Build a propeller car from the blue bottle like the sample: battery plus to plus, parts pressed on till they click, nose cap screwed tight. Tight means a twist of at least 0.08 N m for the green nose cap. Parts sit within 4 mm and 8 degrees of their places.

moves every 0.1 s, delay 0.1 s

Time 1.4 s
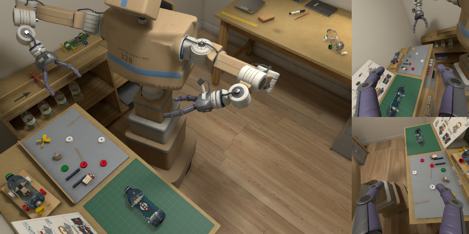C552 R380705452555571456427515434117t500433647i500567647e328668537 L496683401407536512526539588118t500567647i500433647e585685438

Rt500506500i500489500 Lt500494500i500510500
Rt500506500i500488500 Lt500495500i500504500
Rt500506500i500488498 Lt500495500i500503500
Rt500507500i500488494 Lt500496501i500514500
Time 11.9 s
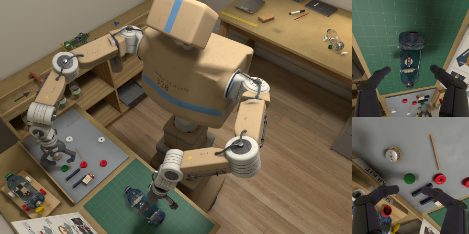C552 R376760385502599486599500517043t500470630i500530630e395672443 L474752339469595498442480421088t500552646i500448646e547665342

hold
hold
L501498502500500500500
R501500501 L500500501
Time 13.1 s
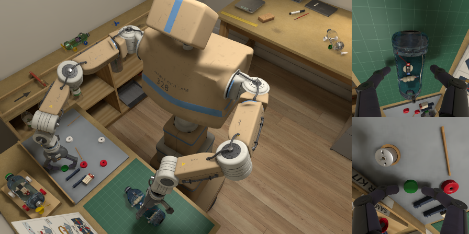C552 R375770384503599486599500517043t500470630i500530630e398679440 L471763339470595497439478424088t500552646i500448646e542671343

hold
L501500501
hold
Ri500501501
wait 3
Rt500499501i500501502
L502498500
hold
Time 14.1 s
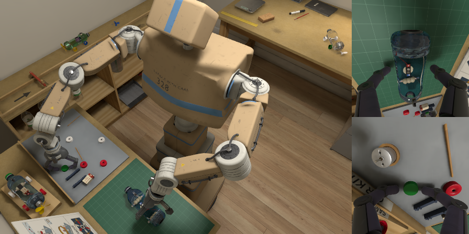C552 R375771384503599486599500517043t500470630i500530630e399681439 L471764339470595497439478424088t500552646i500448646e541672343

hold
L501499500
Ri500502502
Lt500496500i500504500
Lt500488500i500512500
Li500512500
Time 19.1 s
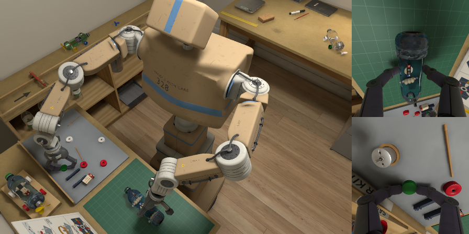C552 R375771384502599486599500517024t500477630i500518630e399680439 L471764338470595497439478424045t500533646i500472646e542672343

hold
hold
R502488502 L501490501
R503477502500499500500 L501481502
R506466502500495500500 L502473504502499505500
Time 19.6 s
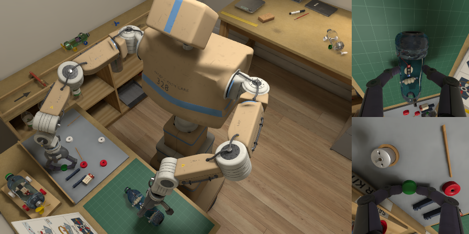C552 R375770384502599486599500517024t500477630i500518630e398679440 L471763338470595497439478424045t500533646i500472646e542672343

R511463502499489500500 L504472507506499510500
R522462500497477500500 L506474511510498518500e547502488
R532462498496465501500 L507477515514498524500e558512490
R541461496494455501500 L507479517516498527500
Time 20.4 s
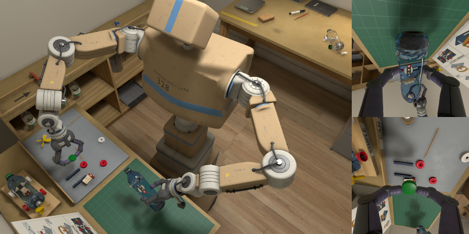C552 R397741381513597481553509584024t500477630i500518630e394657448 L473744348428567520454476415045t500533646i500472646e576678339

R543464496488451503500 L504486512512501520500
R541467496487453503500 L502492507507501512500
R540471497486454503500 L501497503503500505500
R543471496484452504500
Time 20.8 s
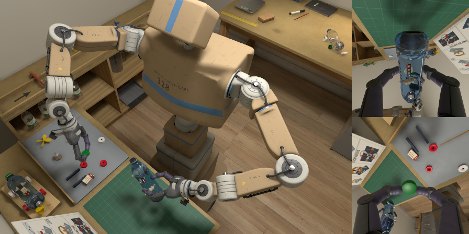C552 R415726379523595477487526596024t500477630i500518630e397646450 L474738353414542530459480411045t500533646i500472646e587687342

R544471496482451505500
R545471496480451505500 L500499502
R545472496479452505500
R543473496478454506500
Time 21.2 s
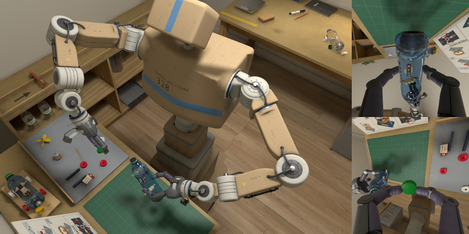C552 R433715376533591474428542556024t500477630i500518630e401639451 L474738353414540530460480411045t500533646i500472646e588687342

R540475496479457506500
R534482496482465505500
R527489496486474504500
R519499495491485502500
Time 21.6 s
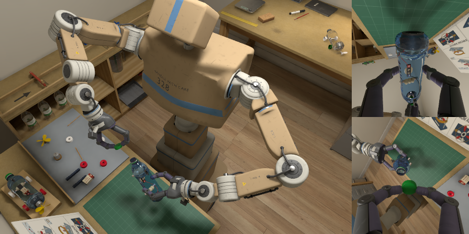C552 R450705373541586471409541493024t500477630i500518630e405634450 L474738353414540530460480411045t500533646i500472646e587687342

R513507494496494500500
R509513494
R508513494
R506511496
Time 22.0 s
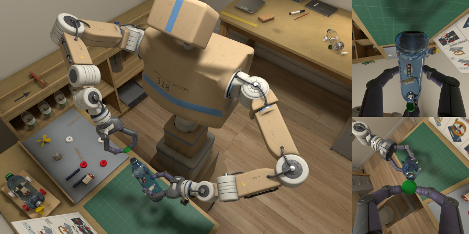C552 R456707370544585470410538478024t500477630i500518630e407636446 L474738353414540530460480411045t500533646i500472646e587687342

R505508497
hold
hold
hold
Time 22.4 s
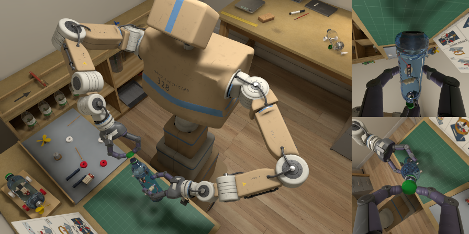C552 R458711368544585470410539478024t500477630i500518630e408638443 L474738353414540530460480411045t500533646i500472646e587687342

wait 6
R498499501 L499499503
L498499503
hold
hold
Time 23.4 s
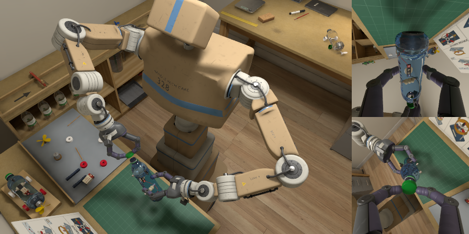C552 R458711368544585470410539478024t500477630i500518630e408638443 L474738353414540530460480411045t500533646i500472646e587688342

hold
R501502501
R503506500
R504508499
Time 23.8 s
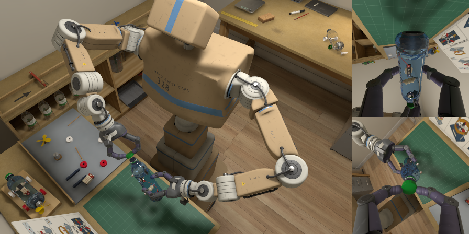C552 R458712368544585470410539478024t500477630i500518630e408638443 L474738353414540530460480411045t500533646i500472646e587688342

R504509499
R504508499501502500500
R503506499503506498500
R503503500508516492500e498508496
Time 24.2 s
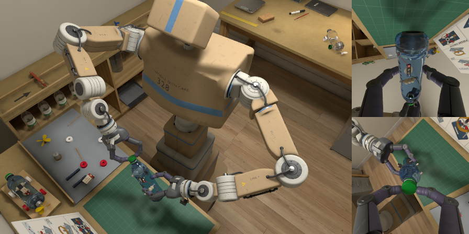C552 R460716367543585470410539480024t500477630i500518630e409640441 L474738353414540530460480411045t500533646i500472646e587688342

R503502501514526485500t500509496i500488495
R502500502519532482500
R501500502522536480500
R502499502523539478500
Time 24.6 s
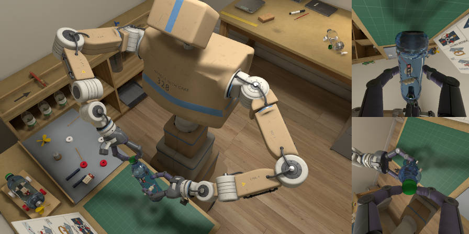C552 R461716366550582470420556522024t500477629i500518630e406645441 L474738353414541530460480411045t500533646i500472646e587687342

R502499502524541477500
R502499502525542477500
R502499502524541478500
R502499501524541478500
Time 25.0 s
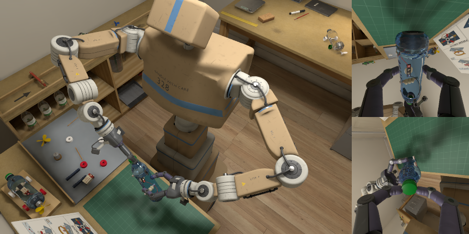C552 R462716366557575466469558575024t500477629i500518630e400654442 L474738353414540530460480411045t500533646i500472646e587687342

R502499501522538479500
R501500501523539478500e492516505
R501499500524541477500
R501499500524541477500
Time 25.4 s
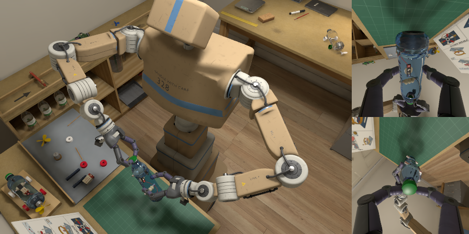C552 R462715366557570457531531590024t500477629i500518630e395661445 L474738353414540530460480411045t500533646i500472646e587688342

R501499500524541477500
R501500500524540478500
R501500500523538479500
R500500500523539479500
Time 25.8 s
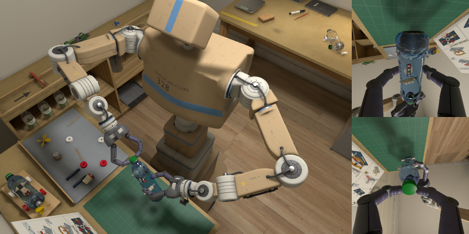C552 R462715365553568449575492566024t500477629i500518630e393666447 L474738353414540530460480411045t500533646i500472646e587688342

R500500500524540478500
R500500500524541477500
R500500500524541477500e509498490
R500501501524540478500
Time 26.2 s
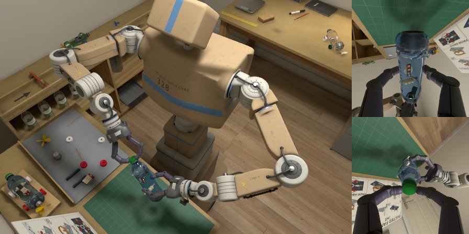C552 R461715364543571444586449501024t500478629i500518630e394669444 L474738353414540530460480411045t500533646i500472646e587688342

R500501501524539479500
R500501501523540479500
R499500501523541478500
R499501502524541478500
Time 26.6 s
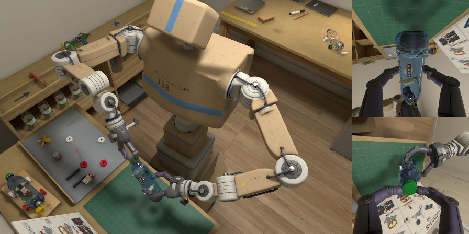C552 R460716364535577446551436442024t500478629i500518630e398667440 L474738353414540530460480411045t500533646i500472646e587688342

R499501502525542477500
R500501502524539479500e511492491
R500501502522537480500
R500501502519533483500e508494494
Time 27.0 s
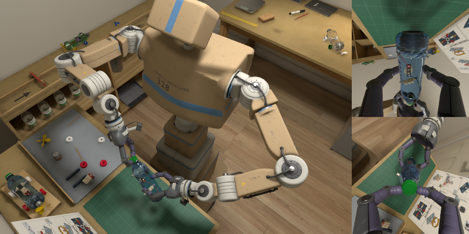C552 R460716364532583454490455411024t500478629i500518630e403666436 L474738353414540530460480411045t500533646i500472646e587688342

R500501502516528485500e505493497
R500501502509516492500
hold
R501500502501501499500
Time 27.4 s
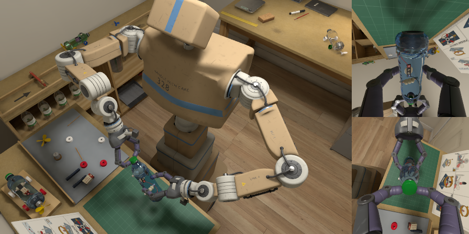C552 R460717365532585459456475414024t500478629i500518630e405663435 L474738353414540530460480411045t500533646i500472646e587687342

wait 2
Rt500506498i500491496
Rt500502499i500496499
Rt500499500i500501500
Rt500497500i500503500
Rt500495501i500505500
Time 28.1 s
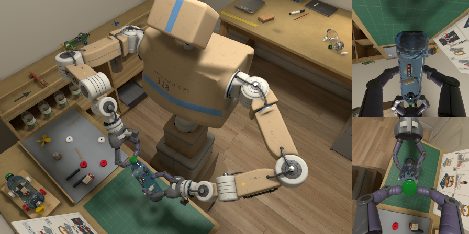C552 R460717365533585459455476414026t500476629i500519630e405663435 L474738353414540530460480411045t500533646i500472646e587688342

Rt500492500i500510500
Rt500495500
Rt500499500i500505500
R500498502499498501500
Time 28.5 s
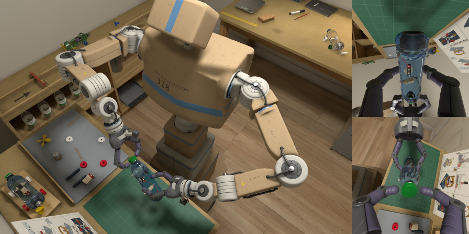C552 R460717365533585460455476414042t500469629i500528631e405663435 L474738353414540530460480411045t500533646i500472646e587687342

R500498502494489502500
R501498502489479503500
R501499502483469506500 Lt500483495i500523493
R502499502479463509500e488503511
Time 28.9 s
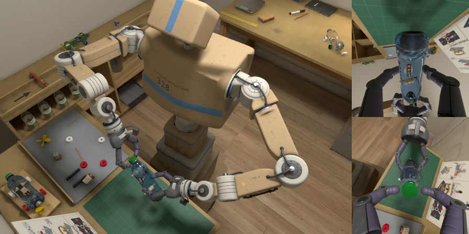C552 R460717365538583458473466410041t500471630i500529631e403664436 L474738353414540530460480411045t500533646i500472646e587687342

R501499502477459514500
R501498503476457519500
R501498502475456522500
R501498502474456523500
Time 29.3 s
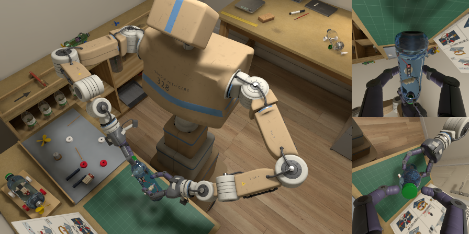C552 R461717365545578457535440428041t500471630i500529631e399664440 L474738353414540530460480411044t500532645i500471646e587688342

R500499502475458522500
R499499502475458523500
R499499502475458523500e502487502
R500498502475457524500
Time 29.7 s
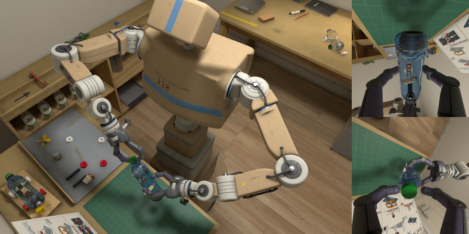C552 R461717365545578457582444485041t500471630i500529631e399661441 L474738353414540530460480411044t500532645i500471646e587688342

R500498502475458523500
R500499502475458523500
R499500502475458523500
R499499502475458523500
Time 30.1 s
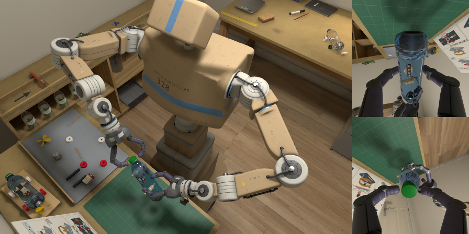C552 R461717365545578457584480550041t500471630i500529631e400655442 L474738353414540530460480411044t500532645i500471646e587688342

R500499502474456524500
R500498502474456524500e505487501
R500499502475458523500
R499498502477461521500
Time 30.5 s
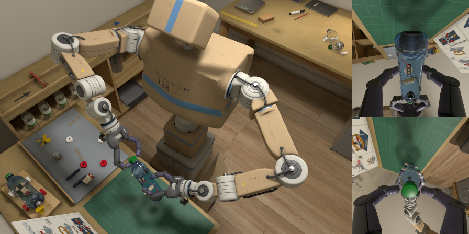C552 R461717365545578457538527588041t500471630i500529631e401651443 L474738353414540530460480411044t500532645i500471646e587688342

R499499502479465519500
R499499502483472515500
R500499502489483510500
R500499502496493504500
